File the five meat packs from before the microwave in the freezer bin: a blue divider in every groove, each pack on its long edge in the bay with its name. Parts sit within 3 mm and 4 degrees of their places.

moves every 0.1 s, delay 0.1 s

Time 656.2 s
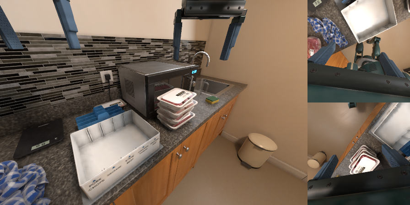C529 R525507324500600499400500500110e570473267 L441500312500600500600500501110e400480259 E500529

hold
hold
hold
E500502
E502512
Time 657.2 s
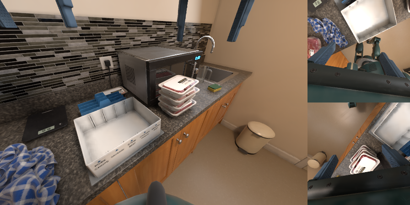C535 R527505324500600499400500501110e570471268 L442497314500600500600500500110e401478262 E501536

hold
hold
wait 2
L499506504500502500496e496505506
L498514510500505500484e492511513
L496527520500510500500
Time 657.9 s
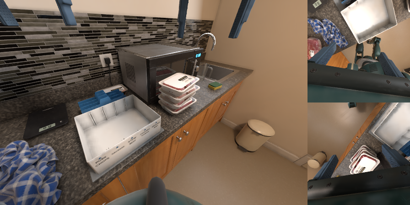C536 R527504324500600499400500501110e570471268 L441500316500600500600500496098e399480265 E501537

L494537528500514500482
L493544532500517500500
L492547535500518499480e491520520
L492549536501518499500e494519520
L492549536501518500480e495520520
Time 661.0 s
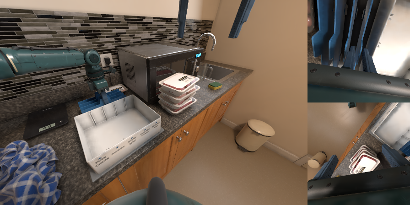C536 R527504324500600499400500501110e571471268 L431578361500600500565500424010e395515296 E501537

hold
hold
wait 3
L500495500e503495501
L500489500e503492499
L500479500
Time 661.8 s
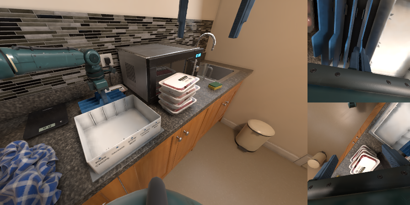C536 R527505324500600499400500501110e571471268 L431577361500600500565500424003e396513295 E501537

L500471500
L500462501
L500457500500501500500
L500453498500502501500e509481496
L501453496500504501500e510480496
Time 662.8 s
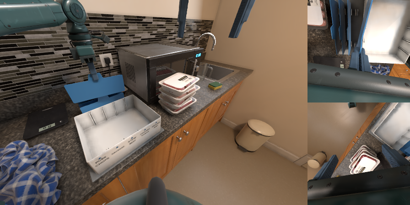C536 R527504324500600499400500502110e570471268 L432544356500600500547500412003e398501290 E501537

L504498475500527500500
L504498475500527500500e488500489
L504499475500526500500e489499489
L504500475499526501500
L505501474499526501500
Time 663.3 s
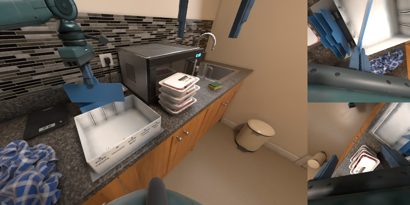C536 R527504324500600499400500501110e571471268 L435544341500600500496500400003e389503283 E501537

L505502475500526500500
L504502475500526499500
L504502474500527500500e489504490
L504503474500527500500e491503490
L504503475500526500500e492504491
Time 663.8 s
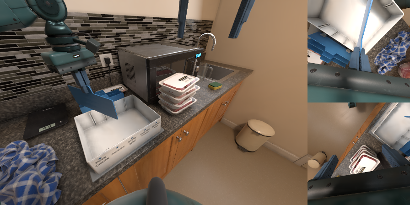C536 R527505324500600499400500501110e571471268 L438545328500600500449500414003e383506278 E501537

L504503477499523500500e493505494
L503501483499517500500e495503496
L502501489500511500500
L501500495500505500500
hold
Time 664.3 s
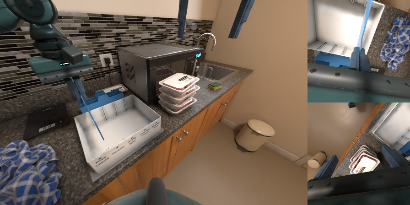C536 R527505324500600499400500501110e571471268 L439546319500600500425500434003e380507275 E501537

hold
hold
L500502500499500499500
L500505501497500497500
L501508501496500496500
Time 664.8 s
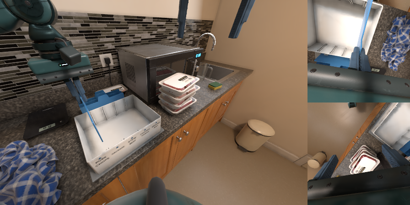C536 R527505324500600499400500502110e571471268 L440546319501600498424500435003e380507275 E501537

L501511501495500495500
L500513500496500496500
L500513500497500498500
L499512502
L498510503
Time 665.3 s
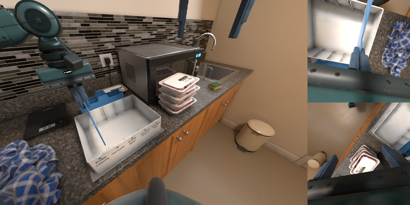C536 R527505324500600499400500501110e571471268 L440553319507599492424500435003e379512277 E501537

L497509503501500500500
L498509502502500501500
L501509500503500502500
L502510499504500503500
L502512498504500503500e499499498
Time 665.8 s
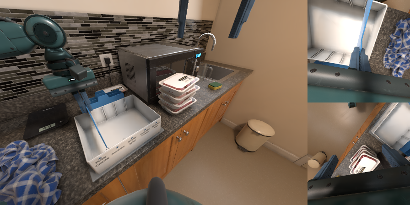C536 R527504324500600499400500502110e570471268 L439557320505600494424500435003e378513277 E501537

L502513498503500502500e499499498
L501510498502500502500
L501506499502500501500
L501503499
L500501500500500500500
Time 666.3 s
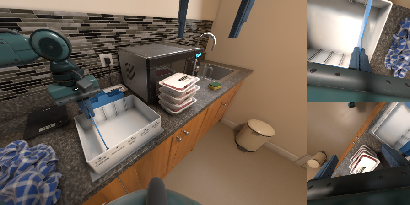C536 R527505324500600499400500502110e571471268 L440562318501600499424500435003e378513276 E501537

L500500500
hold
hold
hold
L500505500
L500511500
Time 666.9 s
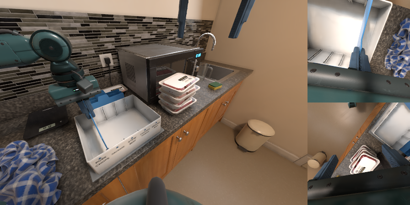C536 R527505324500600499400500501110e571471268 L440563318501600499424500435003e378513276 E501537

L501521499501500501500
L501528499
L501527499
L500522499
L500514499
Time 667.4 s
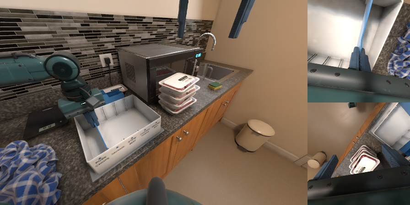C536 R527505324500600499400500501110e571471268 L441576318500600499424500435003e377518278 E501537

L500508500
L500504500
hold
hold
L500500500500500500500
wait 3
L500500500500500500518
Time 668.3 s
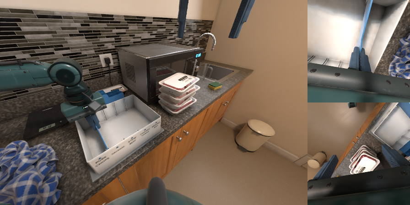C536 R527505324500600499400500502110e571471268 L441577318501600499424500435003e377519278 E501537

hold
hold
hold
hold
L500497500
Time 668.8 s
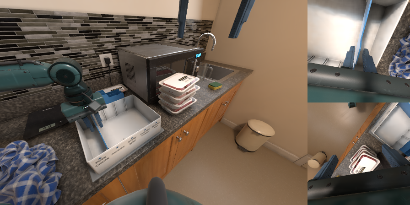C536 R527504324500600499400500502110e571471268 L441577318501600499424500435021e377519278 E501537

L500492500501500501500
L500482500
L500472500500499500500
L499470504500496500500
L498474509500491500500
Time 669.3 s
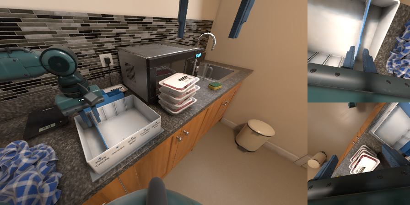C536 R527505324500600499400500501110e571471268 L440568318500600500425500434021e377517277 E501537

L496484517500484500500
L494493525500478500500e507492506
L492500529499474500500e508494508
L491501531500472500500e509496509
L491502531500472500500e509498510
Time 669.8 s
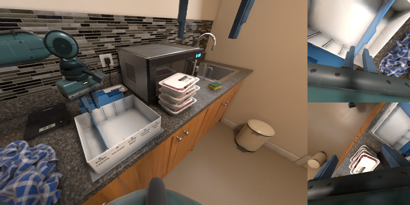C536 R527505324500600499400500501110e571471268 L437563329500600500453500412021e380513280 E501537

L492501531500472500500e510497511
L492501531500472500500e511497512
L492501531501472500500e511498512
L492502531501472500500e512498512
L492502531500472500500e514498513
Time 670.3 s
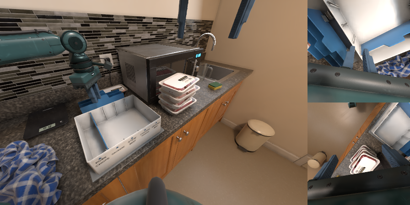C536 R527505324500600499400500501110e571471268 L432564347500600500508500400021e387512287 E501537

L492501531500472500500e515500514
L492501530500472500500e516500514
L492502529500474500500e516500513
L493501528501475500500
L494501522501480500500
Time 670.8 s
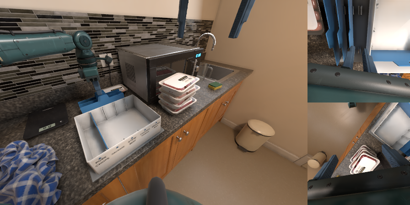C536 R527505324500600499400500501110e571471268 L428564362500600500551500414021e394511293 E501537

L496501514500487500500
L498500507500494500500
hold
hold
L500504500
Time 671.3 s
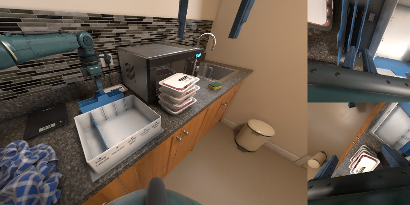C536 R527505324500600499400500501110e571471268 L426564367500600500564500423021e398512297 E501537

L499509501500499500500
L499516501
L500521501
L500524501
L500523501e499506502
